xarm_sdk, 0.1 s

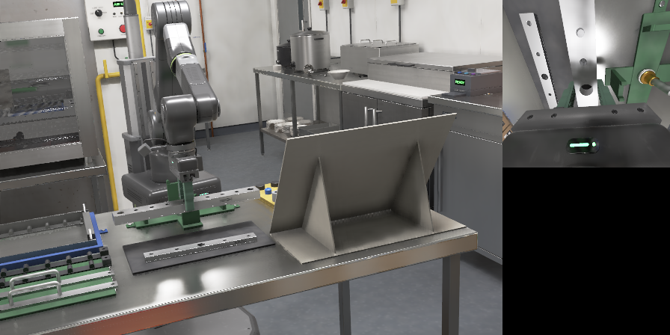R 606 -180 88, 0 0 -100, -99 17 0, 40. Base. Camera 1858 -686 524, -85 47 -26, 50 86 -8
arm.set_servo_cartesian([605.7, -180.4, 88.3, -179.8, -0.1, -99.9])
arm.set_gripper_position(306)
base.move(0.0, 0.0, 0.0)

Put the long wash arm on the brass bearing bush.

arm.set_servo_cartesian([566.1, -168.3, 113.3, -179.9, -0.1, -100.4])
arm.set_gripper_position(228)
base.move(0.0, -0.1, 0.0)
